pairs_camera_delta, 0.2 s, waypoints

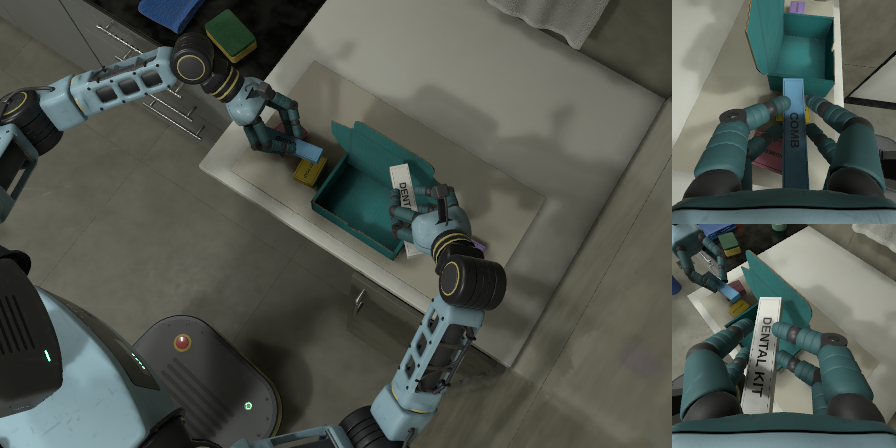R 135 -40 1058, -19 -53 83, 97 -25 6, 19, tips 19 -39 131, 19 -4 122, -19 -3 124, -19 -45 132. L -80 -163 1215, 71 50 50, -43 87 -26, 15, tips 19 30 131, 19 -1 127, -19 -8 129, -19 33 131. Base. Camera 2045, 0 -29 -96

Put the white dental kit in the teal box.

R: position x=-41 y=-8 z=+33 rotation rx=-0.5 ry=-3.4 rz=-13.1 grip=-1 thumb thumb_x=+0 thumb_y=+0 thumb_z=+0 index index_x=+0 index_y=+0 index_z=+0 middle middle_x=+0 middle_y=-3 middle_z=-2 ring ring_x=+0 ring_y=+3 ring_z=+0 | L: position x=+0 y=+0 z=+0 rotation rx=-0.1 ry=-0.1 rz=+0.0 grip=+1 thumb thumb_x=+0 thumb_y=+0 thumb_z=+0 index index_x=+0 index_y=+0 index_z=+0 middle middle_x=+0 middle_y=+4 middle_z=-2 ring ring_x=+0 ring_y=-5 ring_z=-1 | base forward=+0 left=+0 turn_left=+0.0
